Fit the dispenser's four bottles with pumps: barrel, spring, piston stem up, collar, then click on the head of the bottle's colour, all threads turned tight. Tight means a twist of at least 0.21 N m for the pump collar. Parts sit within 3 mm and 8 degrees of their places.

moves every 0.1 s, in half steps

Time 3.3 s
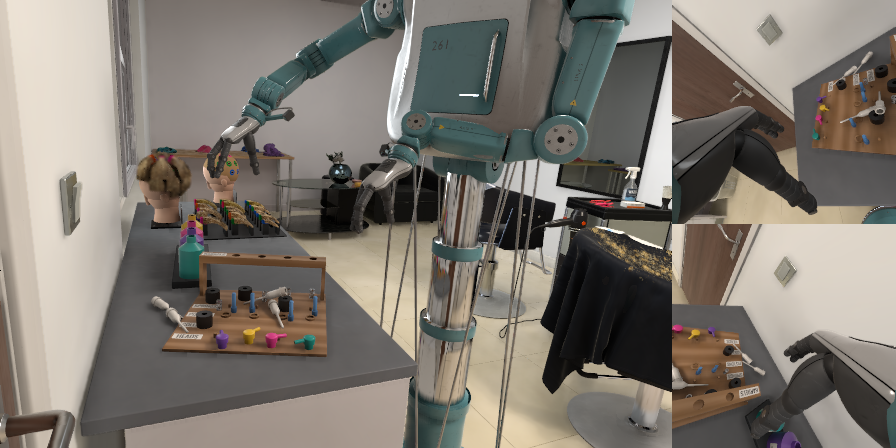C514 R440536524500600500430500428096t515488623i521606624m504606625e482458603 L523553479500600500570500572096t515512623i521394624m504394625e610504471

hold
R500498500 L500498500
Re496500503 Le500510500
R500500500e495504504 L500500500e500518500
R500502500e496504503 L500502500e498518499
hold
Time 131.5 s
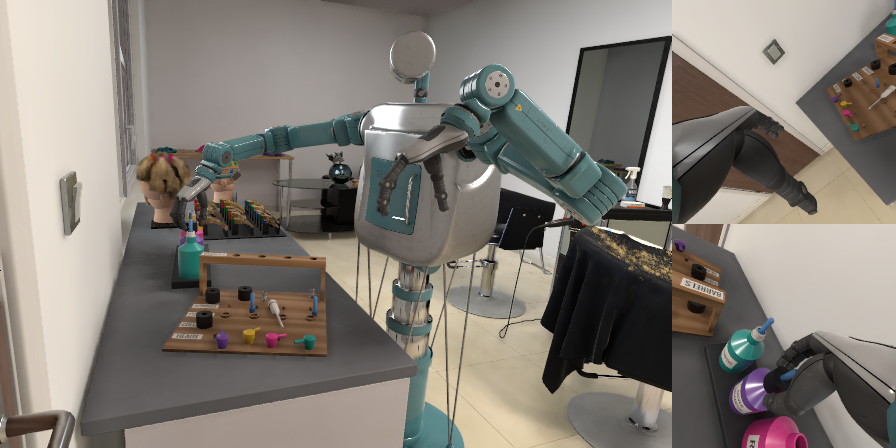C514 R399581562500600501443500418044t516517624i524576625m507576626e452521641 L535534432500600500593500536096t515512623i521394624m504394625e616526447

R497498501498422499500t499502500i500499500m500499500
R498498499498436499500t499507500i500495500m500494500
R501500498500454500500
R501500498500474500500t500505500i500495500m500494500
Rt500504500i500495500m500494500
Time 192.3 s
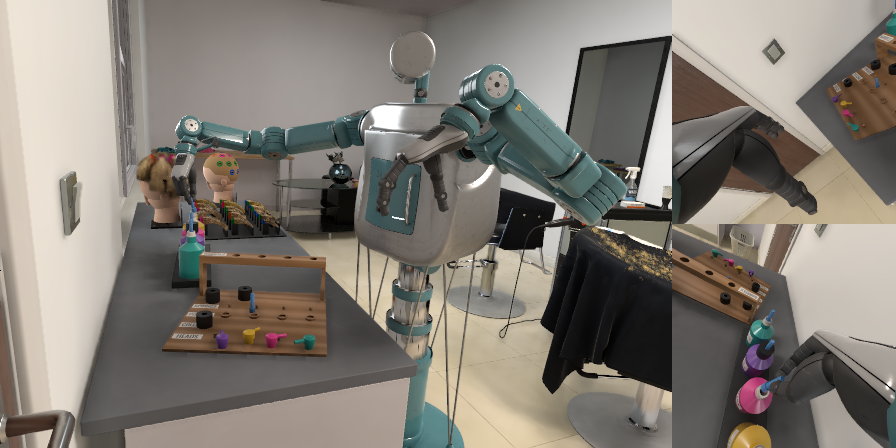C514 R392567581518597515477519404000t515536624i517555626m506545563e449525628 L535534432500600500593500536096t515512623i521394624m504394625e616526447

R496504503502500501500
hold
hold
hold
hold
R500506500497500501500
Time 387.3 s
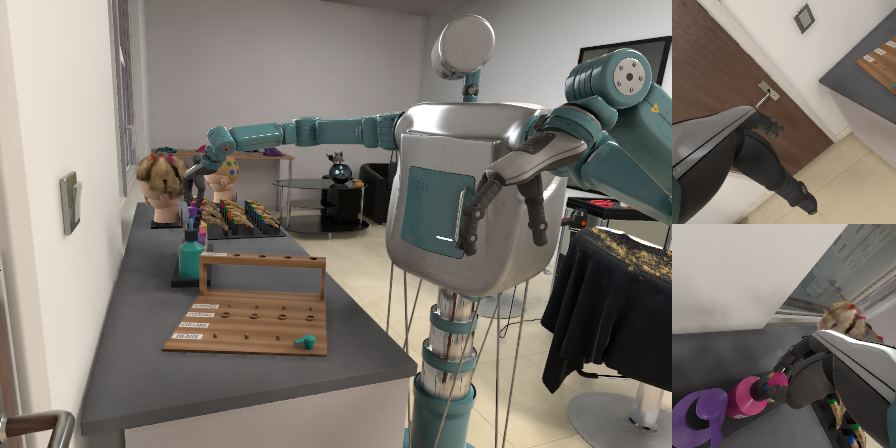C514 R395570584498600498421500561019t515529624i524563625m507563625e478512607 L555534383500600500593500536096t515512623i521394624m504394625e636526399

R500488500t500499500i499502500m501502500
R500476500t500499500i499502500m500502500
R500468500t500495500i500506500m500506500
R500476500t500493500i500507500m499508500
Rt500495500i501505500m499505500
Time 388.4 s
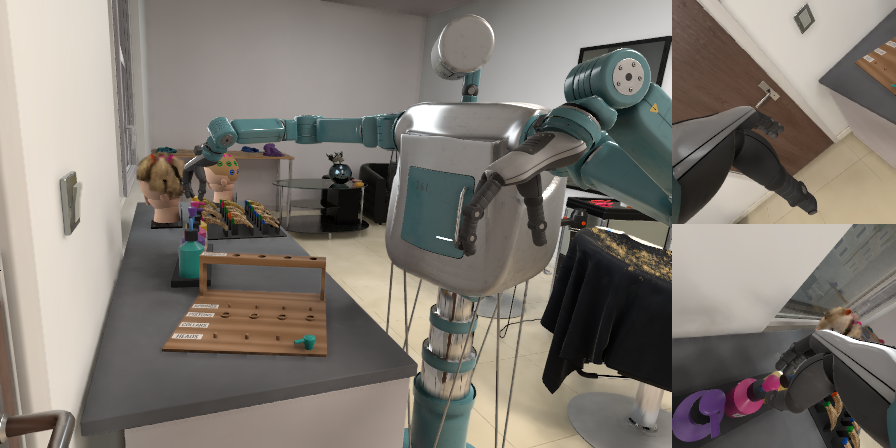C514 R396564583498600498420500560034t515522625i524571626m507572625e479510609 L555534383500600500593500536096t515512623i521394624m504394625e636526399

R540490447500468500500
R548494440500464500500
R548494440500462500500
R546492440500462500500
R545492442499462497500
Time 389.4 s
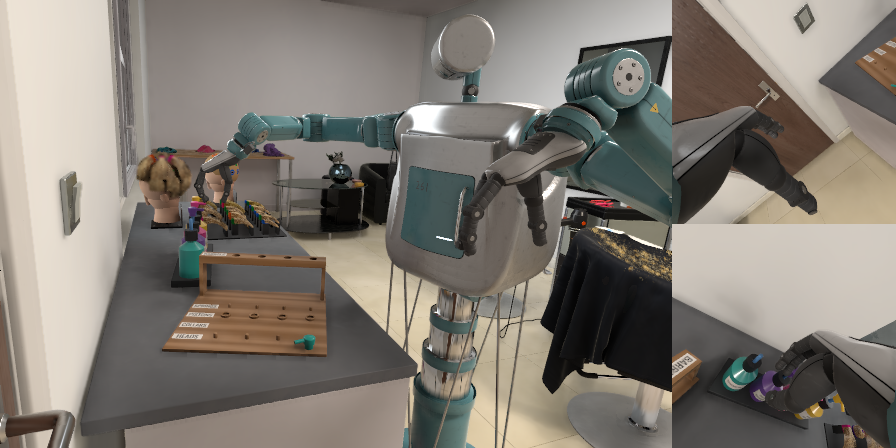C514 R420559552499600498400499494034t515522625i524571626m507572625e485509616 L555534383500600500593500536096t515512623i521394624m504394625e636526399

R545496442498462499500
R546498443499462497500
R546498443501462498500
R545500442500464500500e490494490
R545504442500464500500
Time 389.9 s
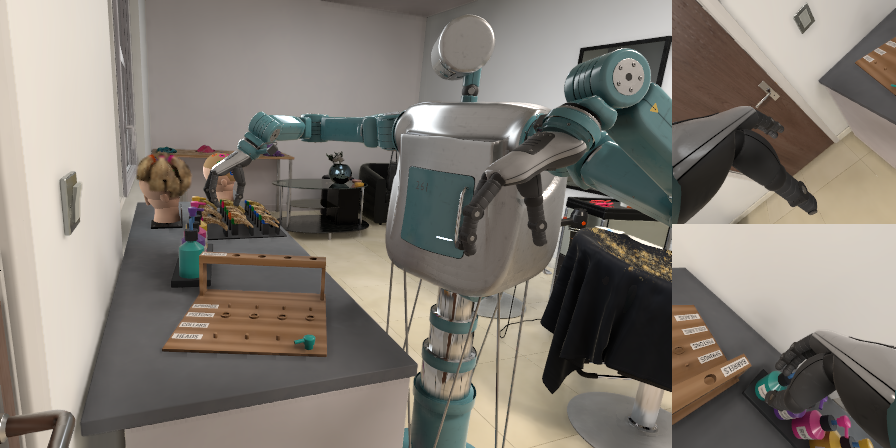C514 R431558537501600498407500463034t515522625i524571626m507572625e483509614 L555534383500600500593500536096t515512623i521394624m504394625e636526399

R546506440500462500500
R546508440500462500500
R546510440498462499500
R546512443498462499500
R546516443500462500500
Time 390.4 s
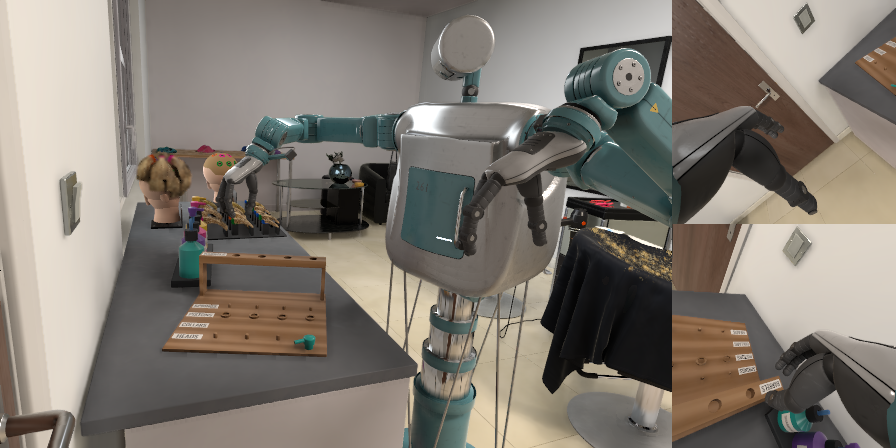C514 R444560520501600498428500431034t515522625i524571626m507572625e479510609 L555533383500600500593500536096t515512623i521394624m504394625e636526399

R545518442500462500500
R545520442500462500500
R544522444500462500500
R543524446500462500500
R543526446500464500500e482508458
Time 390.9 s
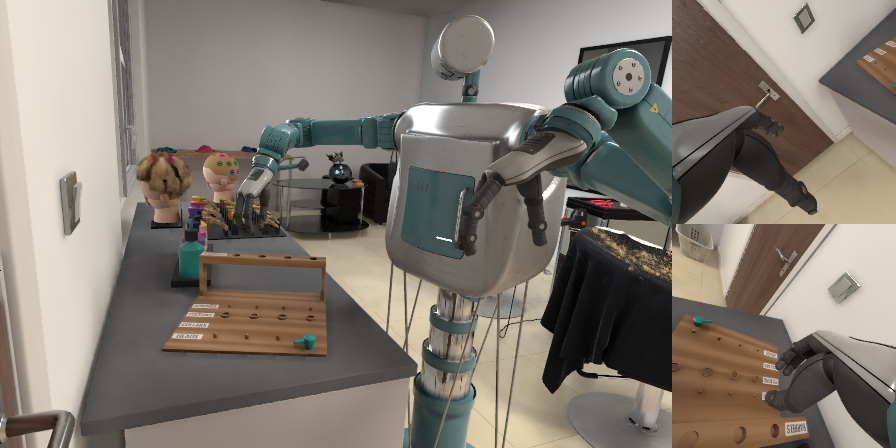C514 R455565506501600499454500411034t515522625i524571626m507572625e474513599 L555534383500600500593500536096t515512623i521394624m504394625e636526399

R542526448500464500500e482508457
R542528448500462500500e483512455
R539532448500462500500e485516451
R539532448500462500500e486516449
R541530449497462501500e489516449
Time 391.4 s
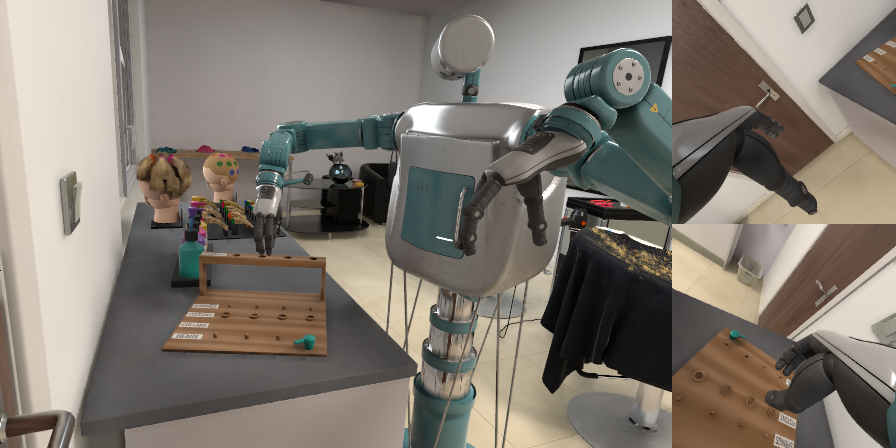C514 R465573491501600500487500401034t515522625i524571626m507572625e469516586 L555533383500600500593500536096t515512623i521394624m504394625e636526399

R541532449497462501500
R539532448500464500500
R539532448500462500500
R541532449500462500500
R541532449499462502500
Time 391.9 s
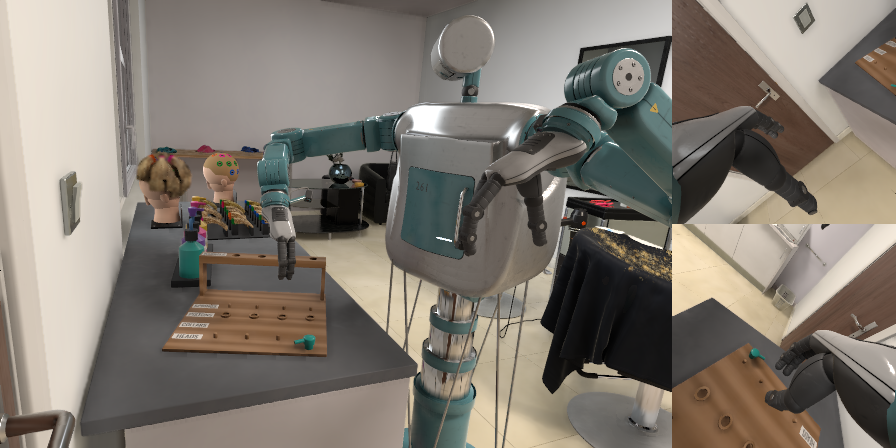C514 R477583476501600500526500403034t515522625i524571626m507572625e467522569 L555534383500600500593500536096t515512623i521394624m504394625e636526399

R542532448499462502500
R543534446500462500500
R543536446500464500500
R543536446499464502500
R536542454499464502500e527526428
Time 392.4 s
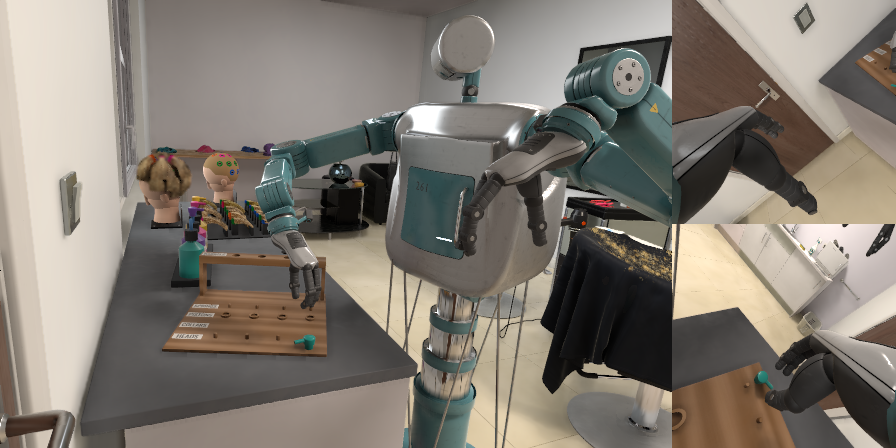C514 R487591463501600500554500416034t515522625i524571626m507572625e471530549 L555534383500600500593500536096t515512623i521394624m504394625e636526399

R528552465500466500500e531528437
R515548481500476500500
R506538494499488502500
R500520500499496502500
hold
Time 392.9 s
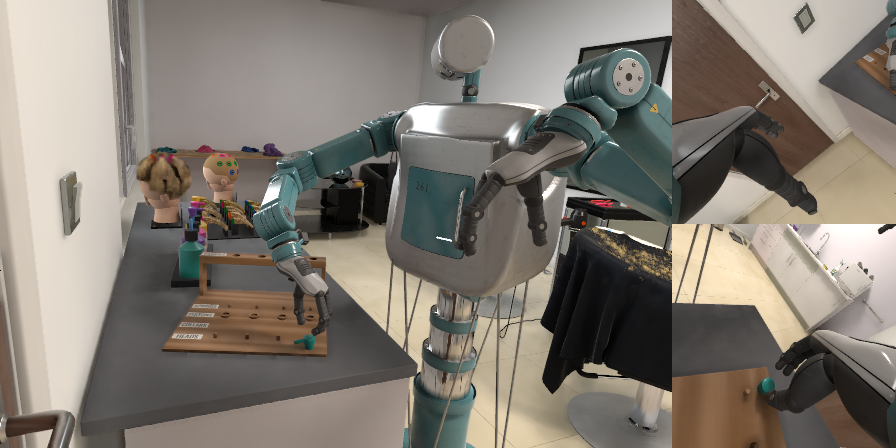C514 R492603457500600500571500430034t515522625i524571626m507572625e477536539 L555534383500600500593500536096t515512623i521394624m504394625e636526399

hold
hold
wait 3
R500510500
R500520500
R500526500498498499500
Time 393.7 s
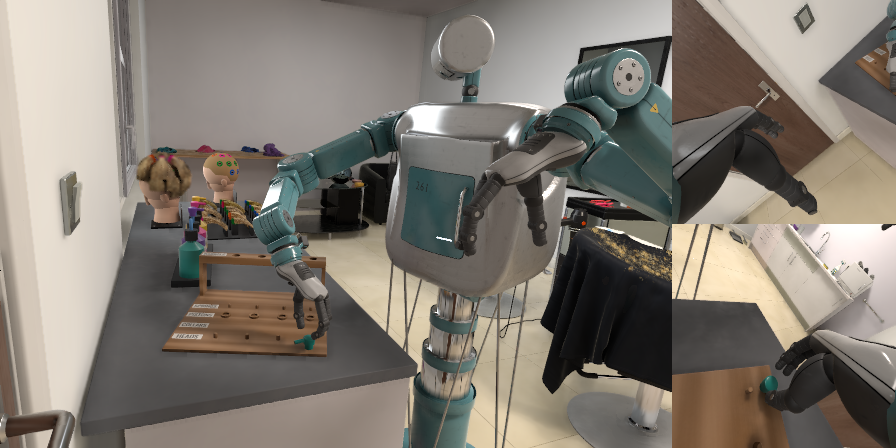C514 R492605456500600500572500430034t515522625i524571626m507572625e477537539 L555534383500600500593500536096t515512623i521394624m504394625e636526399

R500528500t500504500i500497500m500498500
R500526500t500506500i500494500m500495500
R500520500t500506500
R500512500t500505500i500494500m500495500
Rt500505500i500494500m500495500
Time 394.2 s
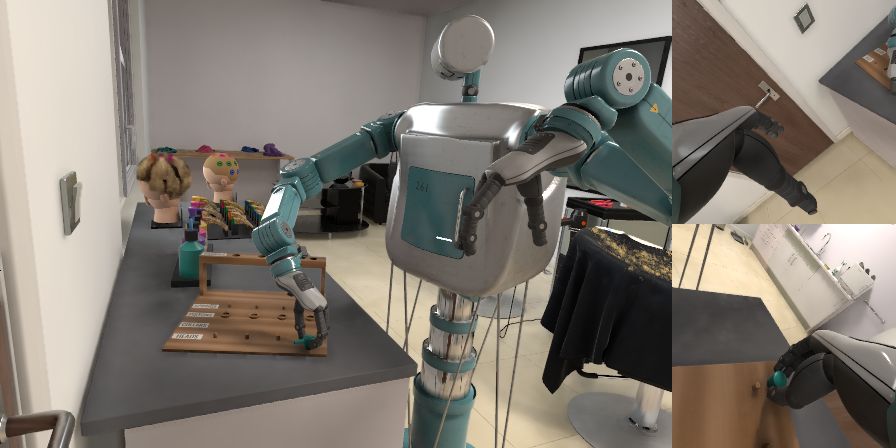C514 R492610457500600499572499430021t515529625i524564626m507566625e480541538 L555534383500600500593500536096t515512623i521394624m504394625e636526399

Rt500504500i500494500m500495500
Rt500499499i500500499m500495500
Rt500505499i499496499m500499500
Rt501512497i499494498m500497498
Rt502516496i499492498m499497498
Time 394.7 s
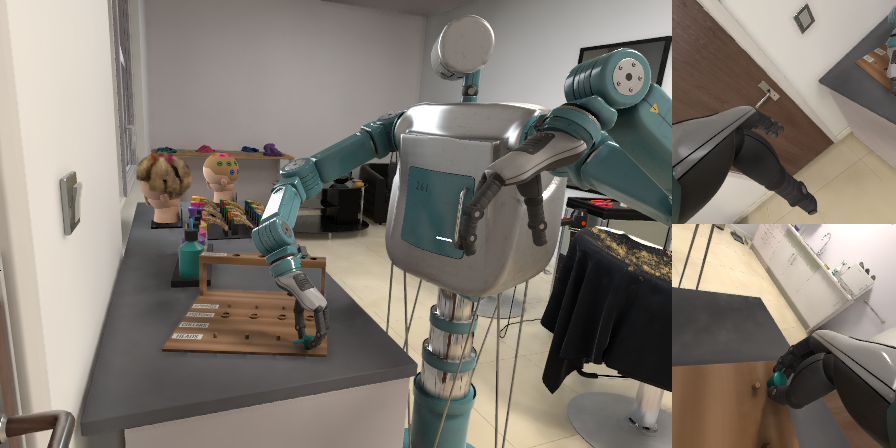C514 R492610456500600499572499431018t515530625i524562626m507563625e480541538 L555534383500600500593500536096t515512623i521394624m504394625e636526399

Rt502514496m499495498
hold
hold
R499484502500502500500i498492498m500495498
R494470506500506500500
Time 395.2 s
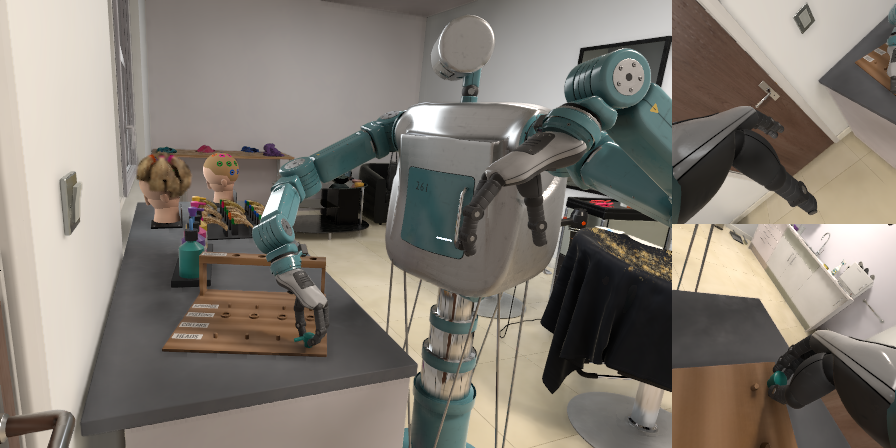C514 R492608457500600499571499430017t515530624i524562626m506563625e479540539 L555534383500600500593500536096t515512623i521394624m504394625e636526399

R481466519500518500500t502514496i498491497
R467472532500530500500e466472555
R461474538500538500500i498490497m500494498
R462478536500538500500t502516495m500493497
R463478535501538498500t502517495i498489497
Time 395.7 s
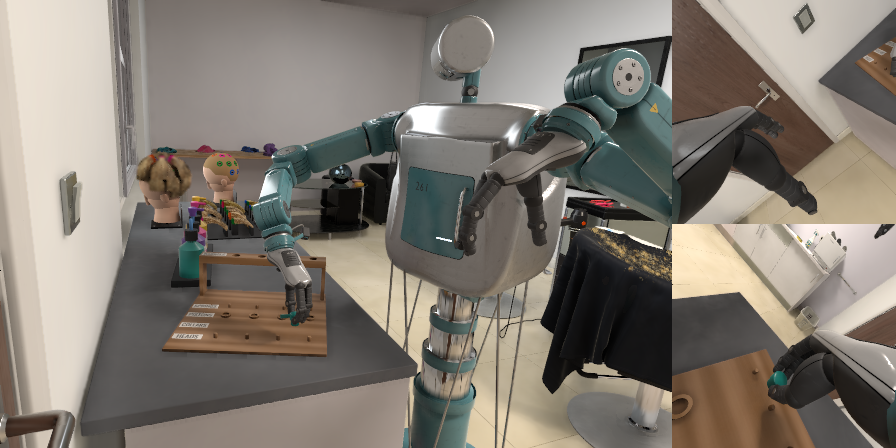C514 R484601464500600499550499414017t515530624i524562626m506563625e472533552 L555533383500600500593500536096t515512623i521394624m504394625e636526399

R463478535501538498500
R465480536500538500500
R465480536500538500500t502515496i499491497m500495498
R466478534500538500500t502517495i499490496m500494497
R466480534500538500500t502515496i498491497m500495498
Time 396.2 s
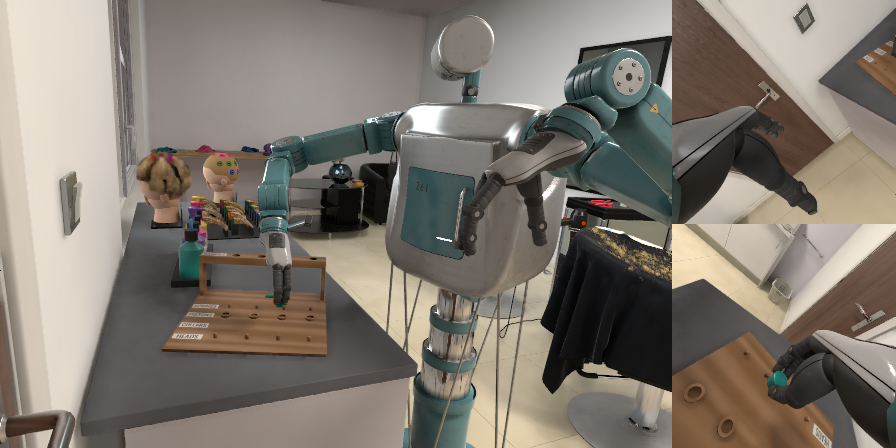C514 R474595475500600499514499401017t515530624i525562626m507562625e469528567 L555534383500600500593500536096t515512623i521394624m504394625e636526399

R466480534500538500500t501513497i498492498
R466480534500538500500m499496499
R466480534500538500500
R464480533500538500500t502513496
R464480533500538500500
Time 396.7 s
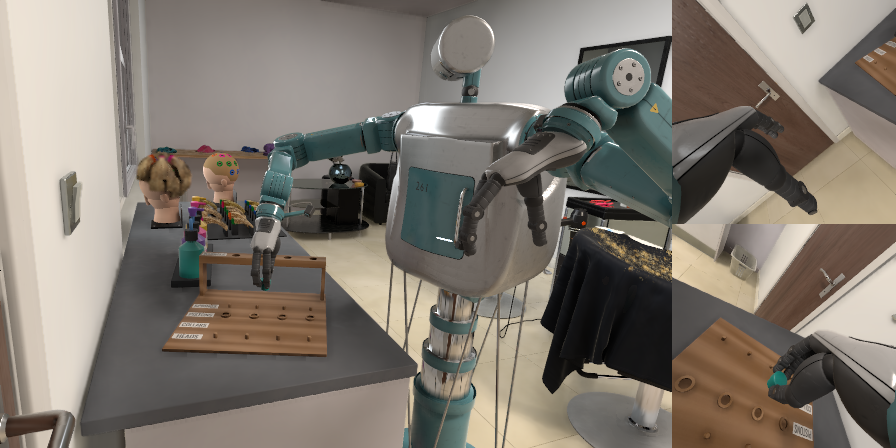C514 R465590484499600499479499402017t514530625i524562626m506563625e469526578 L555534383500600500593500536096t515512623i521394624m504394625e636526399

R466478534500538500500
R465478536500538500500
R462478536500540500500e504486527
R462480536500540500500
R463478535500538500500
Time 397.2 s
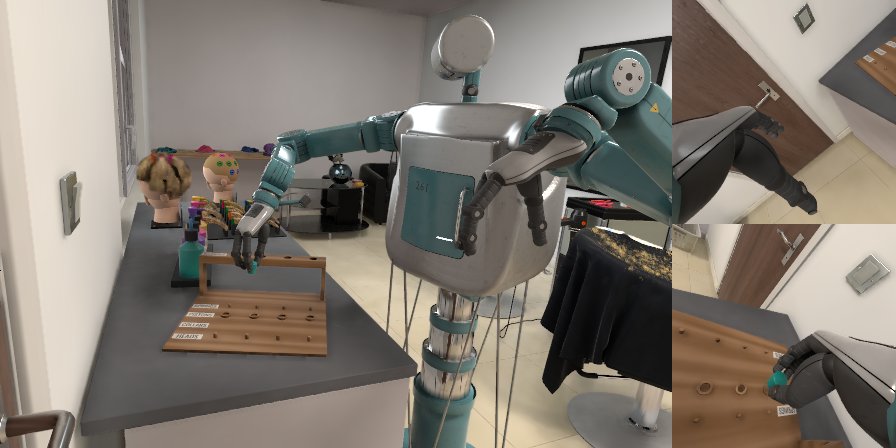C514 R455584494499600499445499416017t514530624i524562626m506563625e470523586 L555534383500600500593500536096t515512623i521394624m504394625e636526399

R463478535500538500500
R462478536500538500500
R462478536500538500500
R462478536500538500500
R463478535502538501500
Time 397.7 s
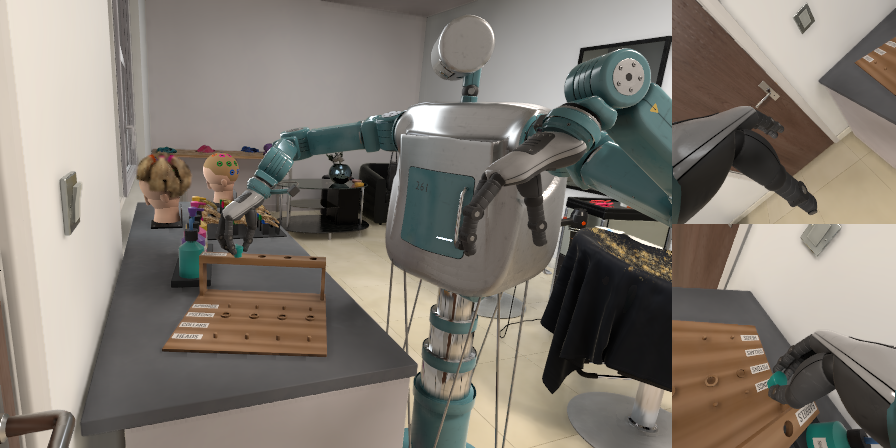C514 R446578503499600499421498438017t514530624i524562626m506563625e472521591 L555534383500600500593500536096t515512623i521394624m504394625e636526399

R463478535502538501500
R462478536500538500500
R462478536500538500500
R465478536502538501500
R464478533502538501500e496486498
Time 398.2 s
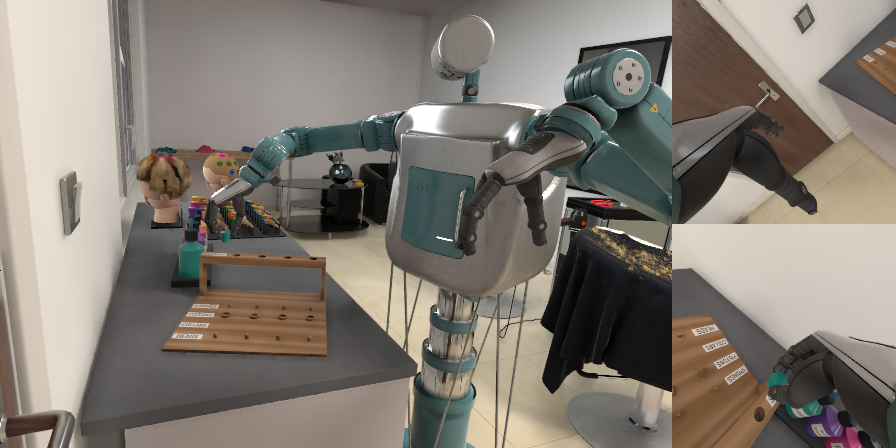C514 R436572513498600500405499470017t514530624i524562626m506563625e472519593 L555533383500600500593500536096t515512623i521394624m504394625e636526399

R464480533500536500500
R463480535500538500500
R465480536502538501500
R467478532502538501500
R467478532502538501500
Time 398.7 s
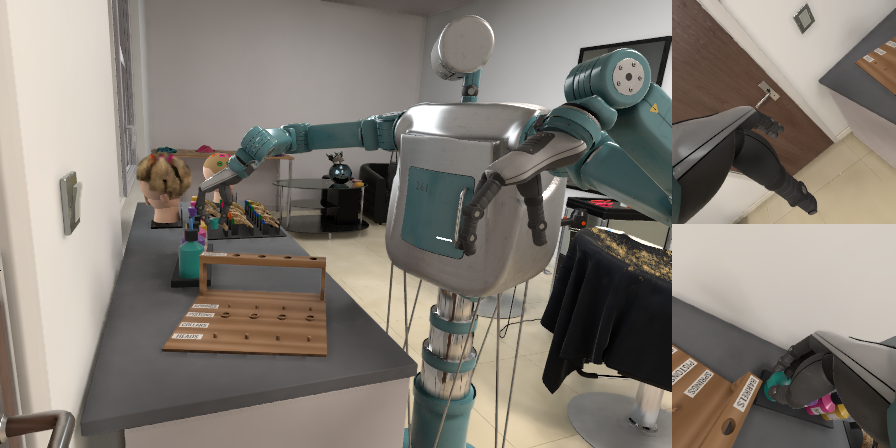C514 R426566523499600501400498508017t514530624i524562626m506563625e471517592 L555534383500600500593500536096t515512623i521394624m504394625e636526399

R464480533502538501500
R464480533500538500500
R466480534500538500500
R466480534502538501500
R464478533502538501500
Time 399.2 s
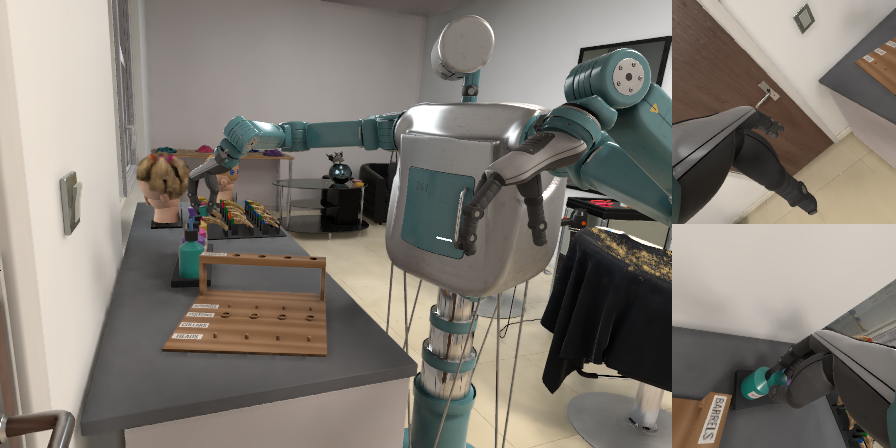C514 R416561532499600502410498543017t514530624i524562626m506563625e470516588 L555534383500600500593500536096t515512623i521394624m504394625e636526399

R463478535501538503500
R463478535499538502500e495488484
R462478536500538500500e493484478
R462482536502536501500
R471498530502536501500
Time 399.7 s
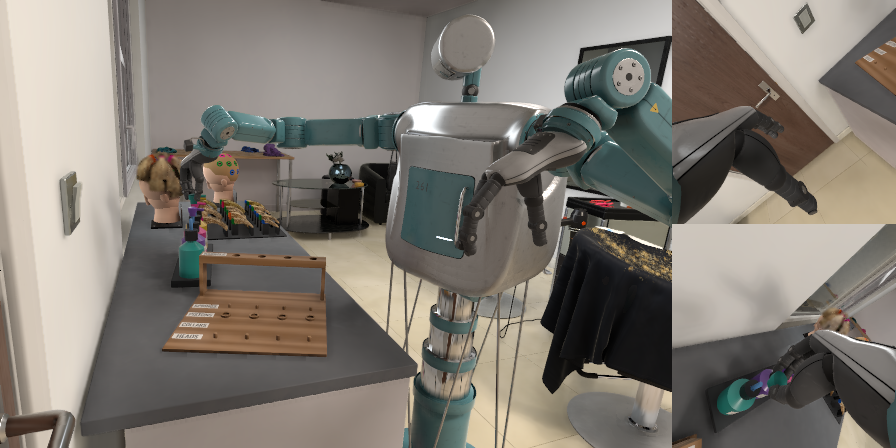C514 R407555542499600502430498571017t514531624i524562626m506563625e468513583 L555534383500600500593500536096t515512623i521394624m504394625e636526399

R478512520502534501500
R488514510502520501500t502512497i498490497m500495498
R496506503
R501500503500502500500
R502500501
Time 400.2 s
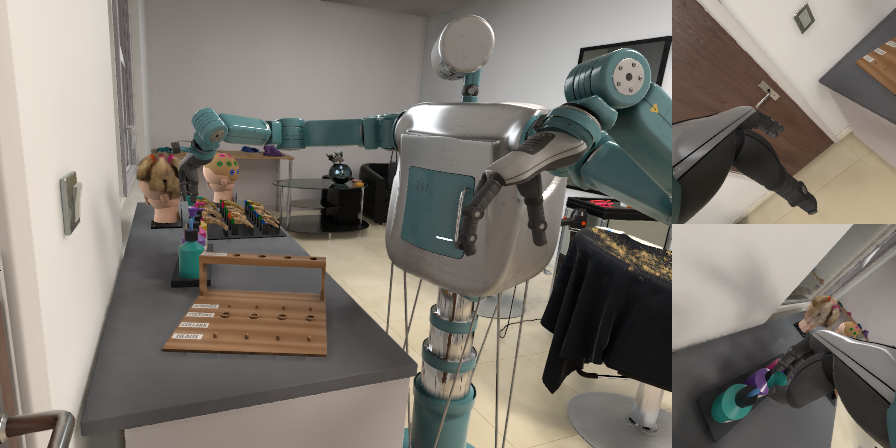C514 R405557544500600503440497580017t514530625i524562626m506563625e467514579 L555533383500600500593500536096t515512623i521394624m504394625e636526399

hold
hold
hold
R500514500500504500500
R498528499500508500500
R498522499
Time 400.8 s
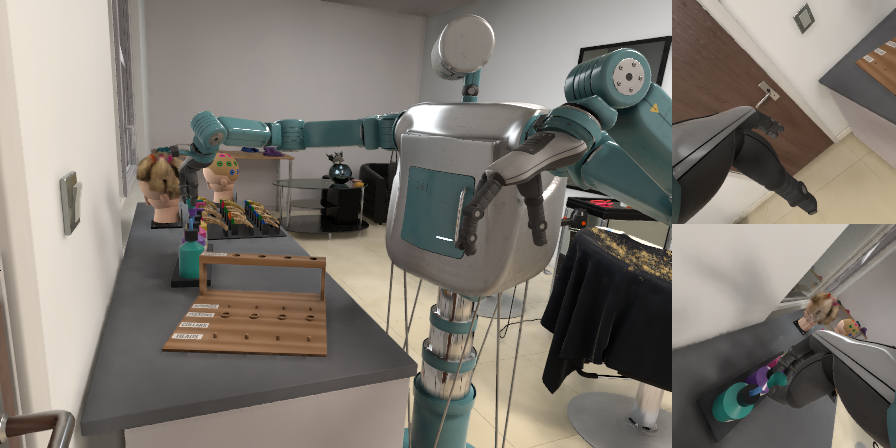C514 R405560544500600503442497582017t514530625i524562626m506563625e467515577 L555533383500600500593500536096t515512623i521394624m504394625e636526399

hold
hold
hold
hold
R500512500496500503500
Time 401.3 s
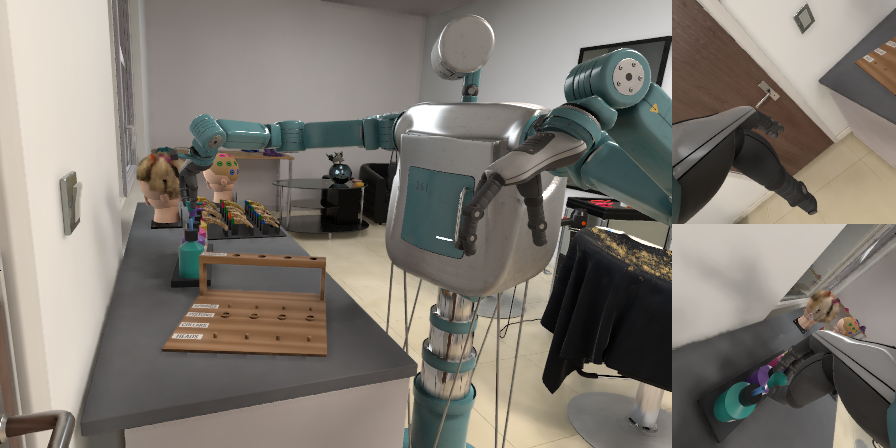C514 R405561544499600503443498582017t514530625i524562626m506563625e467516577 L555534383500600500593500536096t515512623i521394624m504394625e636526399

R503524499
R503526499496500503500
R501520498
R500514500
R500510500
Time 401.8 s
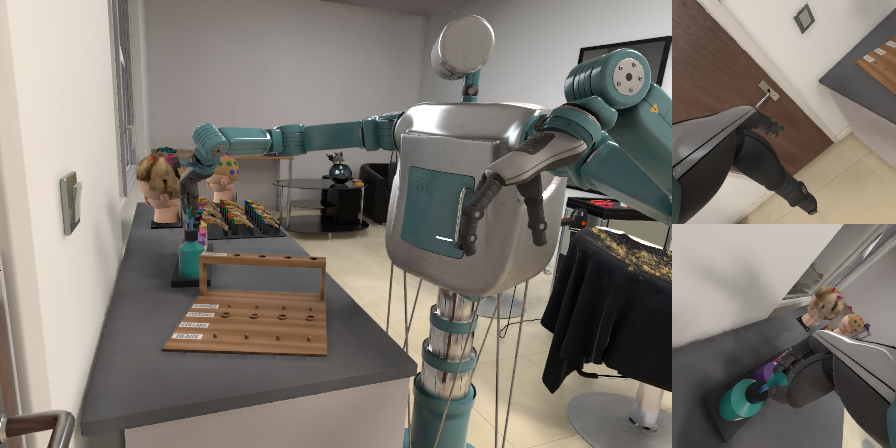C514 R405567544498600500443498582017t514530625i524562626m506563625e468518579 L555534383500600500593500536096t515512623i521394624m504394625e636526399

R500508500
R500508500
hold
Rt502513496i499490496
Rt502515496m500494498
